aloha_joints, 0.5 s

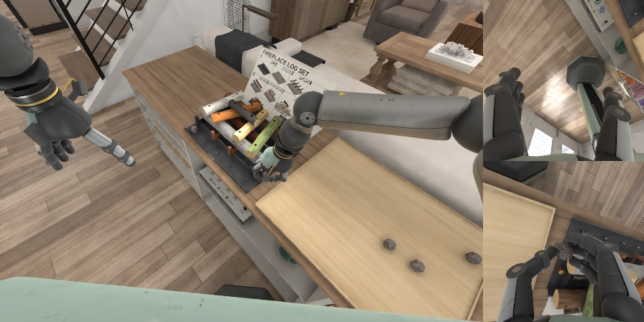R joints 89 27 -105 99 -62 -4 93, 525 -47 136, 8 21 -97, 35 91 22, 26, tips 0 -20 144, 23 14 145, 0 23 147, -23 15 145. L joints 160 62 -140 132 -84 31 -123, 376 343 382, 0 0 -100, 0 -100 0, 126, tips 0 76 145, 23 -74 147, 0 -74 147, -23 -74 147. Torso joints 750. Base. Camera 129 7 734, 60 5 -80, 8 -100 0
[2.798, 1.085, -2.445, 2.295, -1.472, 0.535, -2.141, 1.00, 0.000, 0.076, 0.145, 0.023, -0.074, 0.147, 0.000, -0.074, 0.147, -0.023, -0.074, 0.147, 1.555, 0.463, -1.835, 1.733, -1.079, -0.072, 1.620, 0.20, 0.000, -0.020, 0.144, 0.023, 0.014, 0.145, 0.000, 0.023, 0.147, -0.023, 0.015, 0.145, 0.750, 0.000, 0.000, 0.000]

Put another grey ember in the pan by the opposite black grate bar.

[2.802, 1.082, -2.441, 2.295, -1.474, 0.543, -2.140, 1.00, 0.000, 0.076, 0.145, 0.023, -0.074, 0.147, 0.000, -0.074, 0.147, -0.023, -0.074, 0.147, 1.532, 0.227, -1.842, 1.418, -1.055, 0.011, 1.544, 0.09, 0.000, -0.014, 0.142, 0.023, 0.013, 0.145, 0.000, 0.012, 0.144, -0.023, 0.015, 0.144, 0.747, 0.000, 0.000, 0.000]
